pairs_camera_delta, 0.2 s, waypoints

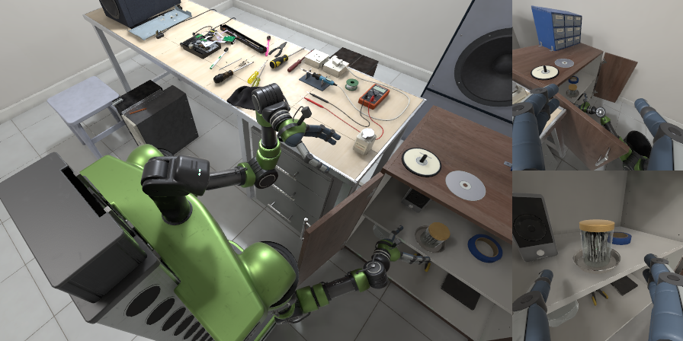R 622 292 1104, 95 -15 28, 30 70 -65, 126, tips 0 -75 146, 12 74 147, -12 74 147. L 201 -50 763, 87 50 3, -37 68 -64, 110, tips 0 63 146, 12 -63 147, -12 -63 147. Camera 1583, -4 -59 -80

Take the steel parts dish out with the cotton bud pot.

R: position x=+0 y=+0 z=+0 rotation rx=+0.0 ry=+0.1 rz=+0.0 | L: position x=+28 y=+21 z=+1 rotation rx=+1.7 ry=+9.7 rz=+4.0 grip=-12 thumb thumb_x=+0 thumb_y=-10 thumb_z=+1 index index_x=+0 index_y=+8 index_z=+1 middle middle_x=+0 middle_y=+8 middle_z=+1
